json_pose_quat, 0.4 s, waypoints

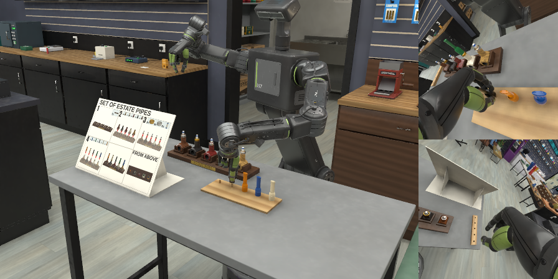R 382 -277 352, 0 0 -100, 100 0 0, 6, tips 15 32 124, 15 62 125, 7 44 74, -10 40 66, -21 39 59. L 470 248 48, 0 0 -100, 63 77 0, 11, tips 15 -33 124, 24 -58 125, 6 -60 125, -10 -41 58, -21 -40 53. Base. Camera 1250 1250 642, -53 -78 -34, -83 56 1
{"right": {"position": [0.382, -0.277, 0.352], "rotation": [0.001, -0.708, -0.707, 0.002], "gripper": 0.006, "thumb": [0.015, 0.032, 0.124], "index": [0.015, 0.062, 0.125], "middle": [0.007, 0.044, 0.074], "ring": [-0.010, 0.040, 0.066], "little": [-0.021, 0.039, 0.059]}, "left": {"position": [0.470, 0.248, 0.048], "rotation": [0.001, 0.336, 0.942, 0.001], "gripper": 0.011, "thumb": [0.015, -0.033, 0.124], "index": [0.024, -0.058, 0.125], "middle": [0.006, -0.060, 0.125], "ring": [-0.010, -0.041, 0.058], "little": [-0.021, -0.040, 0.053]}, "base": [0.000, 0.000, 0.000]}

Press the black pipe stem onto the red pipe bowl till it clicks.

{"right": {"position": [0.382, -0.277, 0.353], "rotation": [0.001, -0.708, -0.707, 0.001], "thumb": [0.015, 0.031, 0.124], "index": [0.015, 0.062, 0.126], "little": [-0.021, 0.040, 0.059]}, "left": {"position": [0.468, 0.220, 0.112], "rotation": [-0.002, 0.351, 0.937, 0.002], "gripper": 0.000, "thumb": [0.017, -0.052, 0.117], "index": [0.022, -0.049, 0.121], "middle": [0.006, -0.051, 0.121], "ring": [-0.010, -0.042, 0.056], "little": [-0.021, -0.041, 0.051]}}
